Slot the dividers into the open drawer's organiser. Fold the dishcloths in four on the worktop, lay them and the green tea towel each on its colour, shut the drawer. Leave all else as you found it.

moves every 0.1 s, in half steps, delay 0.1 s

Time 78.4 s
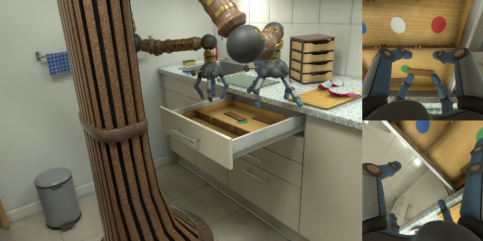C520 R592598580501600500586500551148t500416679i644500660m500584679r356500659e546524486 L535612662501600499403501523080t500549679i550500679m500450679r450500679e433538688

R449504549 L470478572e470482530
R451506551502502501500e473536547 L471478570502500501500e471484526
R452506552e457546555 L473478564
R456506550e449548562 L475476561
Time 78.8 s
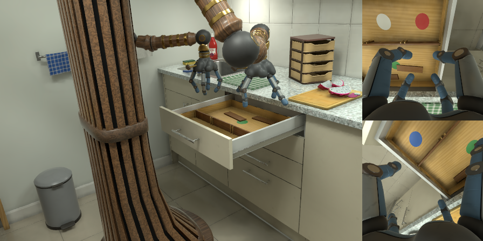C520 R580600592500600500587500549148t500416679i644500660m500584679r356500659e540532497 L529607680500600500403501523080t500549679i550500679m500450679r450500679e424532697

R458506551e439550569 L476476559
R458508554500502500500e429548577 L476478557
R461508553e426542580 L476478557
R461508553498502499500e425536582 L477478555
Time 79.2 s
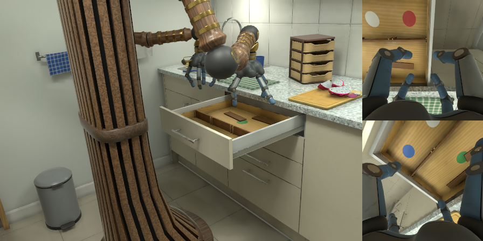C520 R572601602500600500587500549148t500416679i644500660m500584679r356500659e529540508 L524602692500600500403500523080t500549679i550500679m500450679r450500679e420529701

R464508553e427532583 L477480555
R467508555500502500500e429526584 L479480556
R470510558e433518585 L476480557
R473512557500502497500e445510581 L476480557
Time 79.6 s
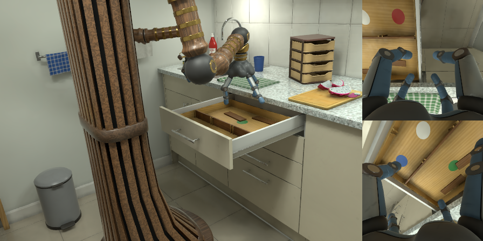C520 R565604615499600500588501548148t500416679i644500660m500584679r356500659e513547525 L520598704500600499403500524080t500549679i550500679m500450679r450500679e415525706

R476512559500502497500e454506576 L477480555
R479512559 L477480555
R481514560500502500500 L478482553
R484516563 L479484549
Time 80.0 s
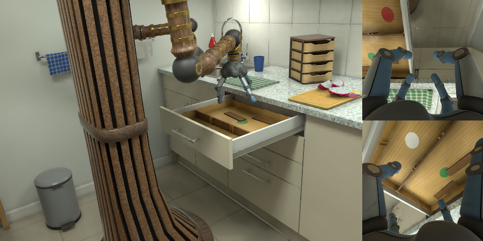C520 R559607630500600500588501547148t500416679i644500660m501584679r356500659e500549547 L514593719500600500403500523080t500549679i550500679m500450679r450500679e410520711

R485518564501502498500 L481486543
R487518565 L484488538
R490518565501502498500 L486490529
R493518567e473476584 L489490522
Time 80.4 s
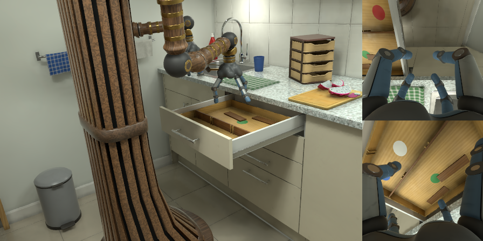C520 R557611643499600499589501545148t500416679i644500660m500584679r356500659e495547560 L511591728500600499403500523080t500549679i550500679m500450679r450500679e408517713

R495518564501502498500e478474581 L493492517
R496516559 L496496509
R498514553 L498498503
R500512547
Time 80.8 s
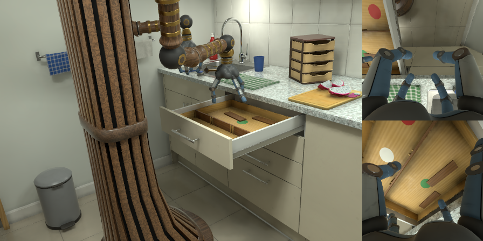C520 R556615658499600499590501544148t500416679i644500660m500584679r356500659e490541577 L509590733500600499403500523080t500549679i550500679m500450679r450500679e406516714

R500512537501502498500
R500510527
R500504520
R501502513
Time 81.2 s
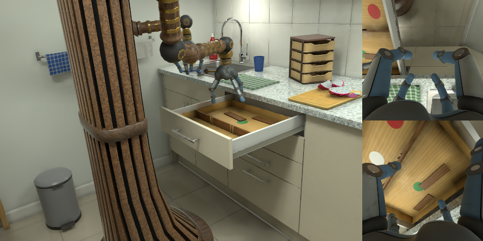C520 R556618667500600499590501543148t500416679i644500660m501584679r356500659e491537587 L509590733500600500403500523080t500549679i550500679m500450679r450500679e406516714

R498500506
hold
hold
hold
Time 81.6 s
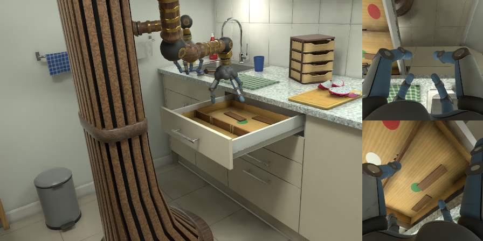C520 R556619670500600500590500543148t500416679i644500660m501584679r356500659e491536588 L509590733500600500403500523080t500549679i550500679m500450679r450500679e406516714

hold
hold
R502500494 L499498494
L500496493
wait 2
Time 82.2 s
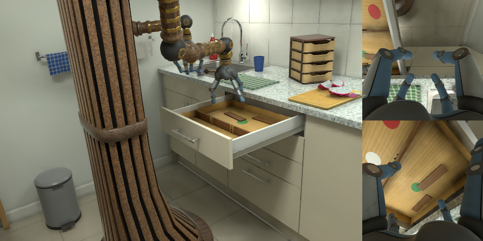C520 R557619669500600500590500543148t500416679i644500660m501584679r356500659e492536588 L509590732500600500403500523080t500549679i550500679m500450679r450500679e406516714

hold
R500502497t500499500m499501500
R500508497500498500500
R500516497500496500500m500501500
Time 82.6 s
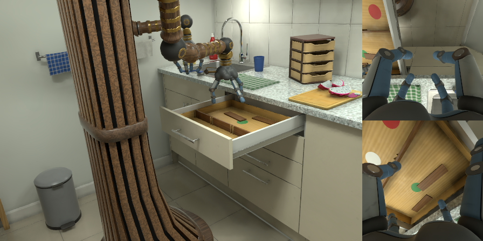C520 R557620669500600499590500544149t500416679i644500660m500584679r356500659e492536588 L509590732500600500403500523080t500549679i550500679m500450679r450500679e406516714

R498522499503494500500 L500498497
R498528499503494500500
R500532497500492500500
R498532499500492500500
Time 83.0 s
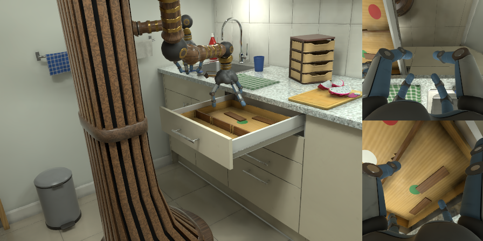C520 R557626669500600500587500548149t500415679i644500660m500584679r356500659e493536588 L509590732500600500403500523080t500549679i550500679m500450679r450500679e407516714

R498532499502492501500
R500532497
R501532498501496498500
R500532497 L500498497
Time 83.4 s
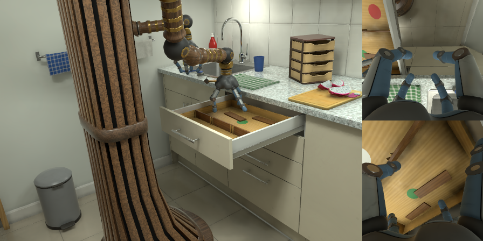C520 R557633670499600500586501552149t500415679i644500660m500584679r356500659e495536589 L509590732500600500403500523080t500549679i550500679m500450679r450500679e406516714

R498534496e507490515
R500534497
R500532497
R501528498
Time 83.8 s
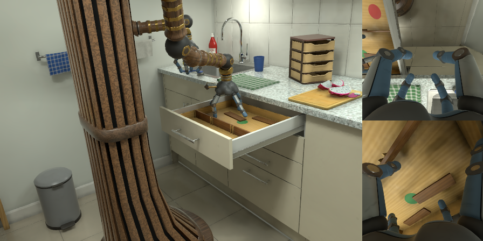C520 R557641670500600500585500553149t500415679i644500660m500584679r356500659e497534591 L509590732500600500403500523080t500549679i550500679m500450679r450500679e407516714

R500524497
R500518497
R500510497
R500502497
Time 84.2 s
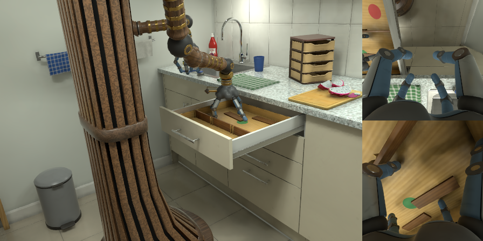C520 R557646670500600500585500553149t500415679i644500660m500584679r356500659e499533593 L509590732500600500403500523080t500549679i550500679m500450679r450500679e407516714

hold
hold
R498500496t500506500i502500498m500495500r498500498
Rt500512500m500489500
R500500497t500511500m500488500
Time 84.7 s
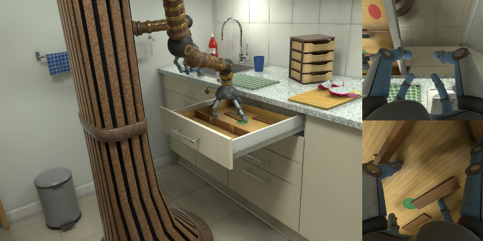C520 R557647670500600500585500553143t500419679i643500660m500582679r356500659e499533593 L509590732500600500403500523080t500549679i550500679m500450679r450500679e407516714

Rt500507500m500488500
Rt500503500m500488500
Rt500503500m500488500
Rt500507500m500488500
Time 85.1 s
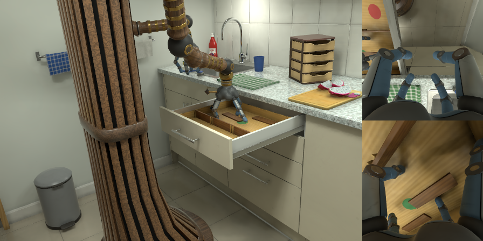C520 R557647670500600500585500553117t500429679i642500661m500565679r357500660e499533593 L509590732500600500403500523080t500549679i550500679m500450679r450500679e407516714

Rt500512500m500488500
Rt500512500m500488500
Rt500512500m500487500
Rt500513500m500494500
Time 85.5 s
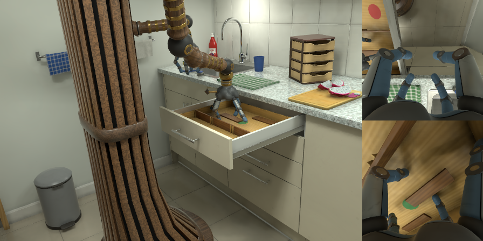C520 R557647670500600500585500553092t500442679i642500661m500553679r357500660e499533593 L509590732500600500403500523080t500549679i550500679m500450679r450500679e407516714

Rt500511499m500494499
Rt500508497i502500498m500487496r499500499
Rt500515495i499500501m500473490r502500502
Rt500501500i505500496m500501500r496500496
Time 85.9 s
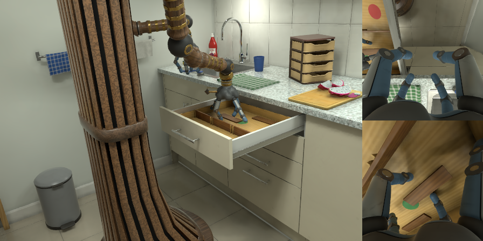C520 R557647670500600500585500553065t500456677i642500661m500540677r357500661e499533593 L509590732500600500403500523080t500549679i550500679m500450679r450500679e407516714

Ri505500496r496500496
hold
Rt500500497m500503498
R500500497t500503499i500501500m500496499r497500497
